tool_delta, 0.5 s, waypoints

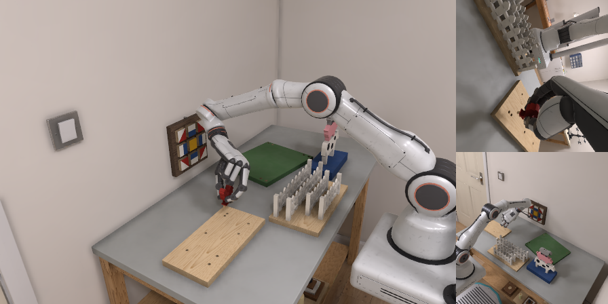R -32 598 967, -31 83 -46, 84 1 -54, 12, tips 22 52 175, 34 84 177, 9 85 177, -14 61 79, -32 60 72. Base. Camera 1453, -2 41 91, 100 4 0

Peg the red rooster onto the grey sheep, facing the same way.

R502501493510485472488t504532487i496482493m498484493r500500500l501499500 B500500500
